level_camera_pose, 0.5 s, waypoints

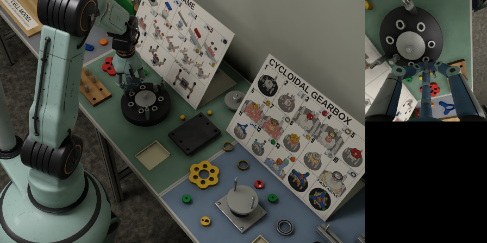R -176 1171 1011, 0 100 -1, -98 0 20, 9, tips 0 -12 146, 11 6 146, -11 7 146. Base. Camera 1265, 0 81 59, 100 0 0
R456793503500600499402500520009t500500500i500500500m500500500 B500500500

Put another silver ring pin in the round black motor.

R456796503500600499402500520000t500510495i487494493m513493492
